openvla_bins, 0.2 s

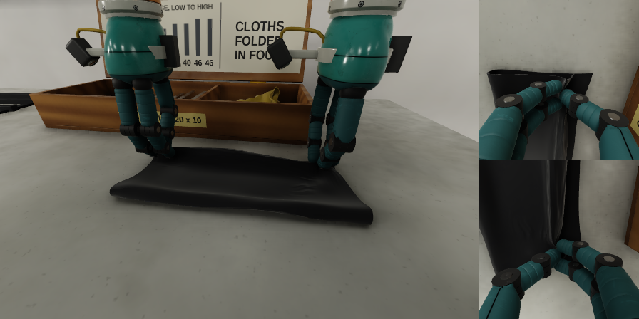R 111 -5 257, 0 85 52, 14 -52 84, 0, tips 0 -7 146, 12 5 147, -12 0 145. L -111 -20 281, 0 87 49, 14 -49 86, 0, tips 0 9 146, 12 -5 147, -12 -3 148. Base. Head 8 30. Camera 153, 0 -87 -50

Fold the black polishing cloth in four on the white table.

128 127 130 128 128 128 0 128 128 128 128 128 128 128 128 128 128 127 130 128 128 128 0 128 128 128 128 128 128 128 128 128 128 128 128 128 128
